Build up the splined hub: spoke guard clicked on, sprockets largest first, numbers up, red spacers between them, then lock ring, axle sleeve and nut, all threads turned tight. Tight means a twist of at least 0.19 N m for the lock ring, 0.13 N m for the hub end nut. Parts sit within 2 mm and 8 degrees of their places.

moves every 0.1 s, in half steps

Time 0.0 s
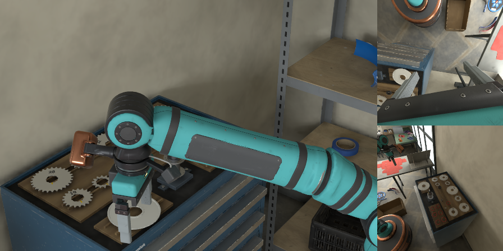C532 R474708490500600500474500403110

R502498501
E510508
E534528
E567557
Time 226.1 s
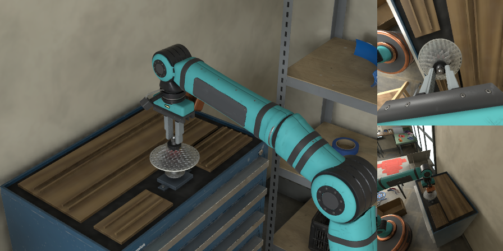C532 R489738612500600500419500559025

R501496499500360500500
R501498497500360500500
R501498497500360500500
R501498496500362500500
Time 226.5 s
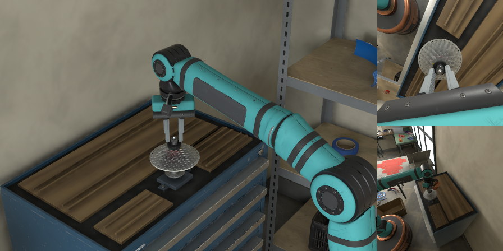C532 R489738612500600500402500483025

R502496496500362500500
R503496497500362500500
R501496498500360500500
R501498498500360500500
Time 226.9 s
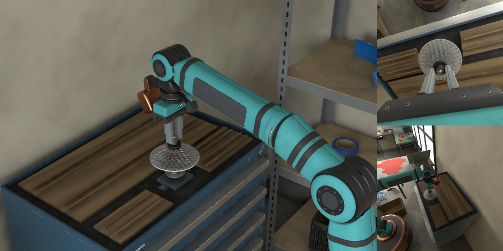C532 R489738612501600500444501417025

R502498499500360500500
R503498496500362500500
R503496497500362500500
R502496498498362500500
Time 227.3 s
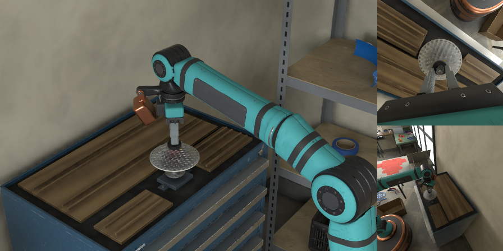C532 R489738612500600501510501401025

R502496498498360500500
R501498498500360500500
R502498496500362500500
R501498496500364500500
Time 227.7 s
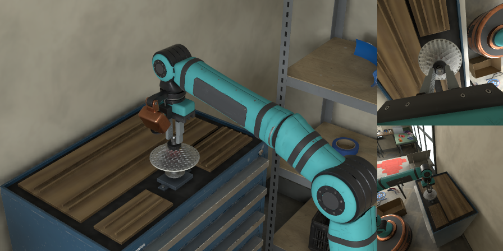C532 R489738612500600500584500446025

R500498497500378500500
R501498497500398500500
R501496498500432500500
R502496498
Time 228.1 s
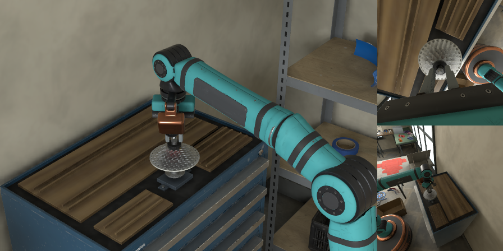C532 R489739612500600500600500495025

hold
hold
hold
R502496498500500500475
hold
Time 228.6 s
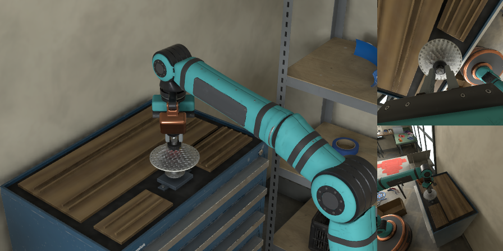C532 R489738612500600500600500501025

hold
hold
R502498498500508500500
R502498496500530500500
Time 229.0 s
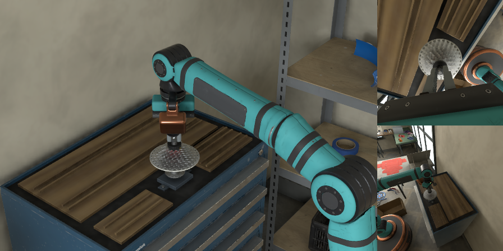C532 R489738613500600500600500498016

R502498498500560500500
R502498498500592500500
R502498498500616500500
R501498498500630500500
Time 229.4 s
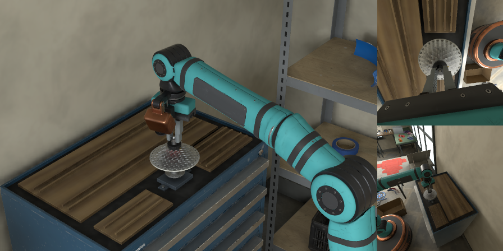C532 R489738613500600500586500448016

R503498496500634500500
R502498496500636500500
R503498497500636500500
R502498497500636500500
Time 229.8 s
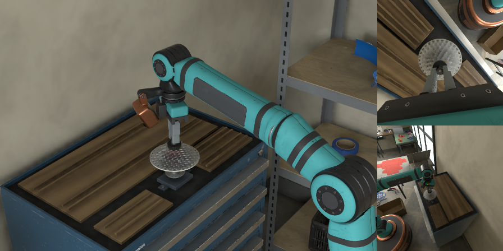C532 R489738612500600500525500403016

R503498497500636500500
R502498498500636500500
R502498498500636500500
R501498498500636500500
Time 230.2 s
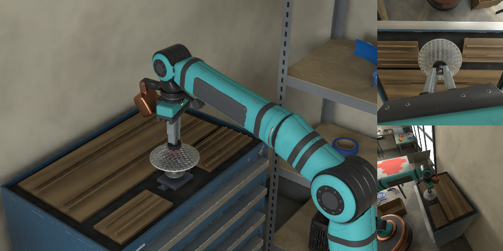C532 R489738612500600500449500414016

R501498497500638500500
R503498498500638500500
R503498497500636500500
R502498497500636500500
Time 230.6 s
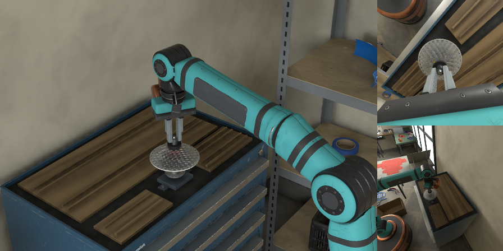C532 R489739612499600500403499475016

R503498497501636498500
R502498498500636498500
R502498498500636498500
R501498498500636500500
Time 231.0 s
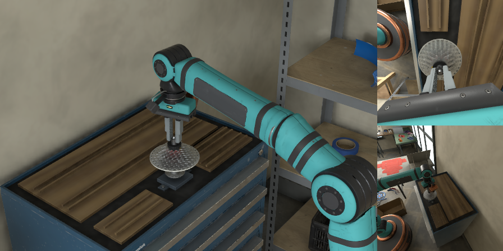C532 R489739612499600500414499551016

R503498496500636500500
R503498498500636500500
R503498497500632500500
R502498497498618499500
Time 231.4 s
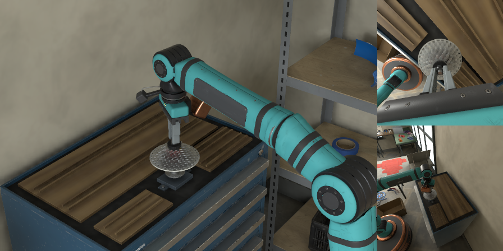C532 R489739612499600500465499594016

R503498497498600499500
R503498496500582500500
R502498498500566500500
R502498498500552500500
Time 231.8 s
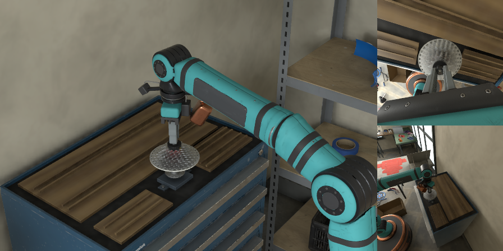C532 R489739612500600501520500598016

R502498498500538500500
R501498498500524500500
hold
hold
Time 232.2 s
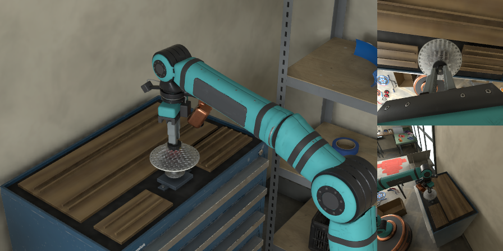C532 R489739613500600500532500595016

hold
hold
R503498497500502500510
R503498497500502500509
hold
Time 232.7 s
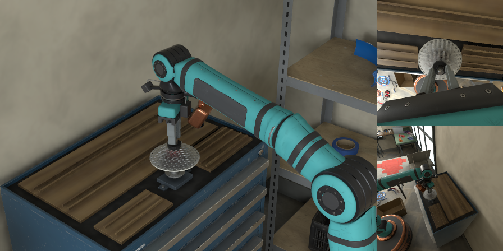C532 R489739612500600500533500594025

R501496497
R501492497
R501486497
R501474497500498500500
R503456497500496500500
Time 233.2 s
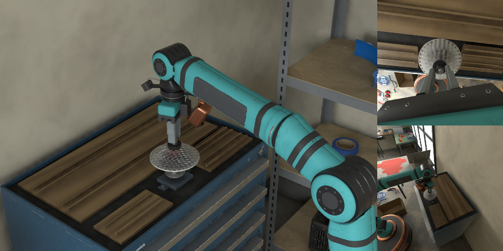C532 R489737612500600500533500594025

R507442491500492500535
R521430480500486500500
R536428469500482500500
R552432457500480500500
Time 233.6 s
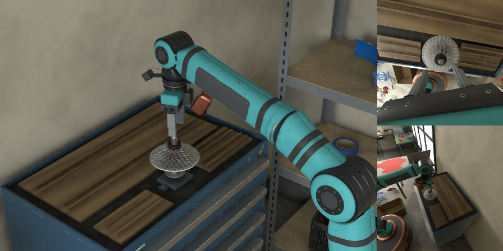C532 R490729611500600500528500596059

R558440453500478500500
R553454456500478500500
R546464464500480500500
R532478474500484500500
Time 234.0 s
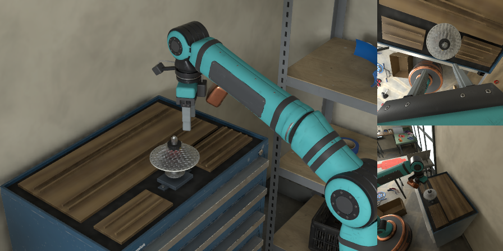C532 R500719604500600500514500599060

R521484481500488500500
R511492489500492500500
hold
hold
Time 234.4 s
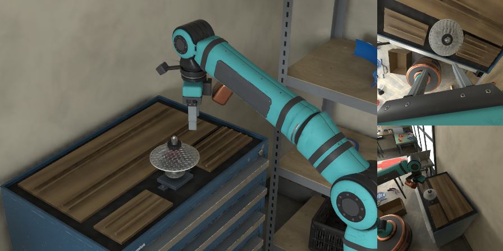C532 R502717602500600500509500600060

hold
hold
hold
hold
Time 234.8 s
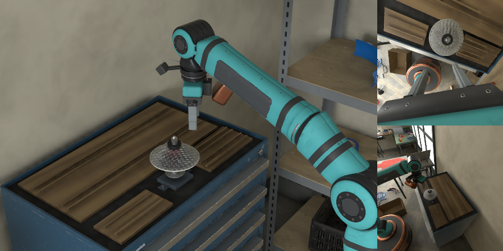C532 R502717602500600500509500600060

hold
hold
hold
hold
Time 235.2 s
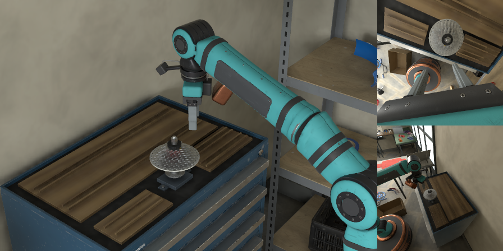C532 R502717602500600500509500600060

done
